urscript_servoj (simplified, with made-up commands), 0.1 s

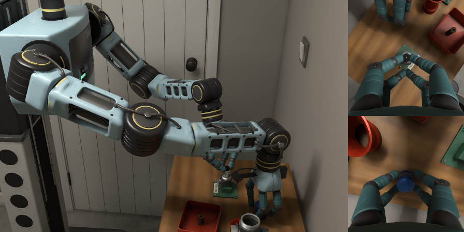R joints 68 17 -68 39 65 -83 -86, 618 -214 29, 0 0 -100, -28 96 0, 28, tips 18 -22 131, 19 23 131, -19 23 131, -19 -22 131. L joints 40 -2 -46 80 31 -82 82, 519 -98 73, 25 -39 -89, -84 -54 0, 8, tips 19 13 130, 19 -11 130, -19 -5 130, -19 5 130. Torso joints 664. Base. Camera 441 -991 720, -6 88 -48, 100 7 0
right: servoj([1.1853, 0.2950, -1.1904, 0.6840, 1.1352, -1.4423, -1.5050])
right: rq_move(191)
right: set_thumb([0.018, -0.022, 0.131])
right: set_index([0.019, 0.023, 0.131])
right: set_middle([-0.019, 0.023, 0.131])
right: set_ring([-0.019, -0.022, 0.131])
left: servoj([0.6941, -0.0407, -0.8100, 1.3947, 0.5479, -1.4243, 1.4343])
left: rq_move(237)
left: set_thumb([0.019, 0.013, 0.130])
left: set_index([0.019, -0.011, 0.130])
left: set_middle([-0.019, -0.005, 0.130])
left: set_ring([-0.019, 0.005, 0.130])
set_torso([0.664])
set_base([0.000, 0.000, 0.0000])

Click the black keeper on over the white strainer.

right: servoj([1.1864, 0.2925, -1.1905, 0.6790, 1.1353, -1.4417, -1.5070])
right: rq_move(210)
right: set_thumb([0.018, -0.018, 0.130])
right: set_index([0.019, 0.016, 0.130])
right: set_middle([-0.019, 0.017, 0.130])
right: set_ring([-0.019, -0.017, 0.130])
left: servoj([0.6935, -0.0421, -0.8118, 1.3867, 0.5465, -1.4208, 1.4322])
left: rq_move(238)
left: set_thumb([0.019, 0.015, 0.130])
left: set_index([0.019, -0.013, 0.130])
left: set_middle([-0.019, -0.007, 0.130])
left: set_ring([-0.019, 0.007, 0.130])
set_base([0.000, 0.000, 0.0001])
